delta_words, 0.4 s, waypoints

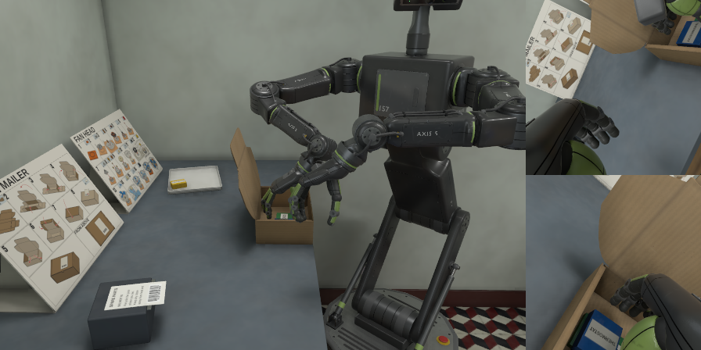R 53 534 1061, 0 100 0, -100 0 5, 73, tips 15 3 124, 21 90 125, 4 90 125, -13 91 122, -28 91 109. L 112 422 819, -8 96 -27, 90 -5 -43, 50, tips 15 -14 124, 21 -79 125, 4 -79 125, -12 -80 121, -27 -82 109. Base. Camera 605, -1 36 93, 100 2 0

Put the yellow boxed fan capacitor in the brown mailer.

R right 5 up 52 away 24 tipnear 1 cw 4 tipright 3 open 1t500500500i500500500m500500500r500500500l500501500 L right 1 near 1 close 1t500500500i500500500m500500500 B500500500
